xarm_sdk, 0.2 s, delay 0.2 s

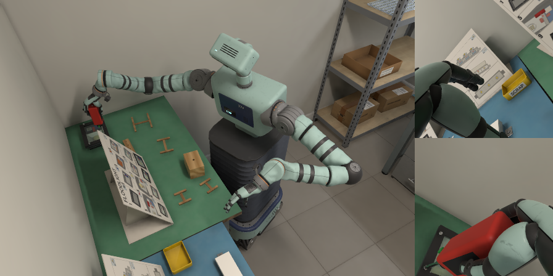R 526 -529 222, 0 -1 -100, 76 -65 0, 36, tips 13 13 104, 18 62 105, 3 62 105. L 463 268 148, 43 -13 -89, -86 23 -45, 81, tips 13 10 103, 18 -89 104, 3 -89 105. Base. Camera 985 637 1165, -51 -48 -71, -66 75 -4
right.set_servo_cartesian([525.5, -528.6, 221.5, 179.9, 0.6, 49.8])
right.set_gripper_position(380)
right.move_thumb(13.1, 13.3, 104.5)
right.move_index(17.6, 61.7, 105.0)
right.move_middle(2.6, 62.2, 104.7)
left.set_servo_cartesian([462.7, 267.6, 148.4, -153.2, -0.5, -105.1])
left.set_gripper_position(850)
left.move_thumb(12.8, 10.3, 103.3)
left.move_index(17.8, -89.0, 104.3)
left.move_middle(3.4, -89.5, 105.3)
base.move(0.0, 0.0, 0.0)

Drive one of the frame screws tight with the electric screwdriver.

right.set_servo_cartesian([525.2, -528.7, 215.0, 180.3, 0.6, 49.5])
right.set_gripper_position(225)
right.move_thumb(15.1, 40.7, 97.3)
right.move_index(16.8, 44.7, 101.1)
right.move_middle(2.9, 52.5, 102.0)
left.set_servo_cartesian([463.2, 266.9, 148.6, -153.3, -0.5, -105.1])
left.move_thumb(12.7, 10.2, 103.3)
